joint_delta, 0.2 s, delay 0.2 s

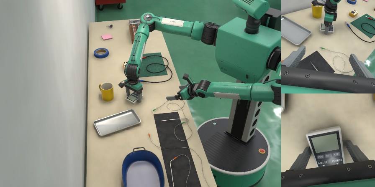R joints 103 63 -124 97 93 -66 27, 569 -441 813, 1 0 -100, 9 -100 0, 88. L joints 106 21 -112 106 -62 14 -20, 534 -140 998, 6 -83 -55, -100 -8 1, 110. Torso joints 579. Camera 1602 709 2098, -53 -56 -63, -71 70 -3

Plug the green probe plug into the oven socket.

R521503514519505469523500 L500501500501500500500500
